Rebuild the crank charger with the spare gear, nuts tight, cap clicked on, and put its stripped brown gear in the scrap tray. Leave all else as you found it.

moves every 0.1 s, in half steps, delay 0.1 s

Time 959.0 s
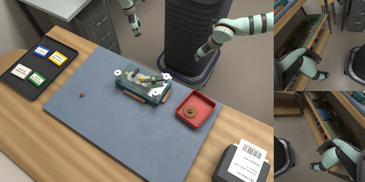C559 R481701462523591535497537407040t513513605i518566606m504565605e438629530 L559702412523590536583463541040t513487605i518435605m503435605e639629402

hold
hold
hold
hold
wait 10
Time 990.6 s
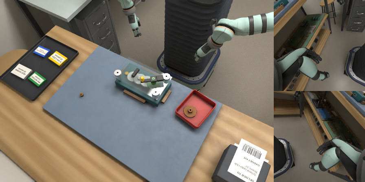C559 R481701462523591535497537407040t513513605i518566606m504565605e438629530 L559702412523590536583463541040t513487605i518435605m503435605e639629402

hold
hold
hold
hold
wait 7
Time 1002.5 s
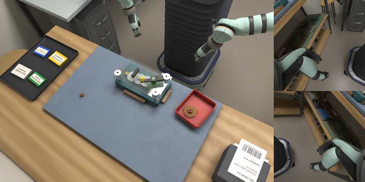C559 R481701462523591535497537407040t513513605i518566606m504565605e438629530 L559702412523590536583463541040t513487605i518435605m503435605e639629402

hold
hold
hold
hold
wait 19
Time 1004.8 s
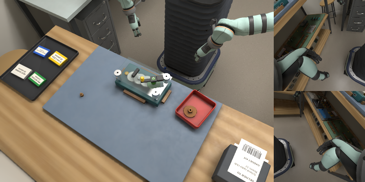C559 R481701462523591535497537407040t513513605i518566606m504565605e438629530 L559702412523590536583463541040t513487605i518435605m503435605e639629402

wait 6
Rt499499500i499502500m500499499
Rt499493501i498508501m500488493
Rt500485500i497517500m501476479
Rt500480499i496520498m501474464
Rt501483497i498515497m500484467
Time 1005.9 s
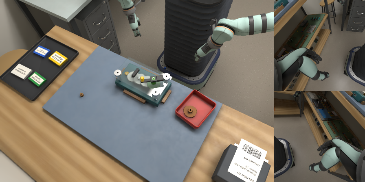C559 R481701462523591535497537407049t513500605i516580606m505543586e438629530 L559702412523590536583463541040t513487605i518435605m503435605e639629402

Rt500489498m500493480
Ri498503499m501498493
Rm501499495
hold
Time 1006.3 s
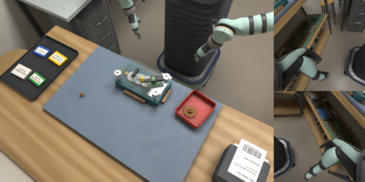C559 R481701462523591535497537407061t513490603i513589604m505536565e438629530 L559702412523590536583463541040t513487605i518435605m503435605e639629402

R501502501 L501502501
R501514501e498516496 L500514503501500499500e497516497
R502528504e494532495 L500528503e496532493
R500540503e491546495 L501540501e498544490
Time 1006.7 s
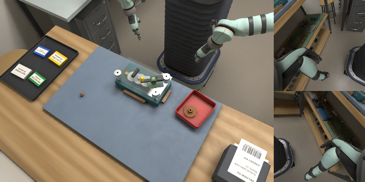C559 R481705462524590536498537407061t513489603i513589604m505536562e437633530 L559706413524590537583462540040t513487605i518435605m503435605e638633401

R500548500503500500500e493554493 L500548500e498552490
R501550501e493554493 L500550500e497552492
R501542501e491546495 L501542501500500500500e498546490
R501536501e490544496 L503536503e500544489
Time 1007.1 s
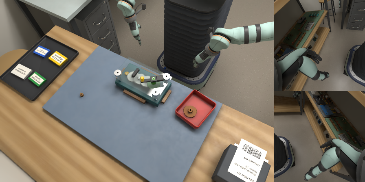C559 R481715462524590537498538408061t513489603i513589604m505536562e436644529 L559716412524590537583462540040t513487605i518435605m503435605e638644399

R501534501e489544495 L501534501e500544489
R501534501e489544495 L500534503e498544487
R500536500e489544495 L500536503e498544487
R501536501e489544495 L500536500e498544487
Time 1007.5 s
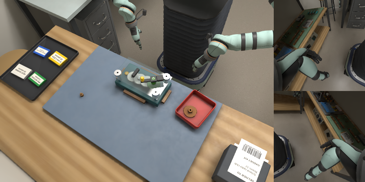C559 R481725462524590537497538408061t513489603i513589604m505536562e433654528 L559726413524590537583462540040t513487605i518435605m503435605e638654397

R501532501e489544495 L500532500e498544487
R500530500e489544495 L501530501e500542486
R500524500497500500500e486540495 L501524501e501538484
Re487526496 L500510500499500501500e501526487
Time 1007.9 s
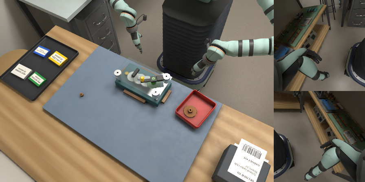C559 R481732462523590536497537407061t513489603i513589604m505536562e430664527 L559733412524590537583462540040t513487605i518435605m503435605e639663394

R500498500499500501500 L500498500
hold
hold
hold
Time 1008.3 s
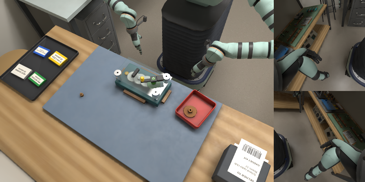C559 R481732462523591535497537407061t513489603i513589604m505536562e430665527 L559733412523590536583463541040t513487605i518435605m503435605e639664393

R501500501
R501502501t500507502i500498501
R504514504494490497500t500512501i500493501
R509534508486480495500t500516501i500489501
